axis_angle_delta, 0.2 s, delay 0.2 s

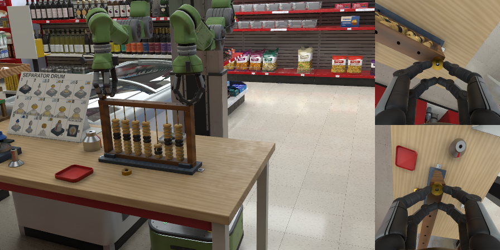R 595 -108 1049, 1 0 -100, -98 -18 -1, 20, tips 18 -18 147, 18 17 146, -18 6 142, -18 -6 142. L 640 220 1049, 0 0 -100, -37 93 0, 20, tips 17 18 146, 18 -18 146, -18 -6 142, -18 6 143. Base. Camera 1817 651 1372, -89 -33 -31, -34 94 -5

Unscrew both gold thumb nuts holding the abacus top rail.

right position: -1.5 -1.0 0.1; rotation: -0.01 0.00 1.00 56.3; gripper: 0.5; thumb: 0.0 1.3 -0.5; index: 0.0 -1.7 -0.7; middle: 0.0 -0.7 -0.3; ring: 0.0 0.7 -0.3
left position: -1.4 1.0 0.0; rotation: 0.00 0.00 1.00 56.2; gripper: 0.5; thumb: 0.0 -1.3 -0.5; index: 0.0 1.8 -0.6; middle: 0.0 0.5 -0.3; ring: 0.0 -0.6 -0.2
base: 0.0 0.0 0.0
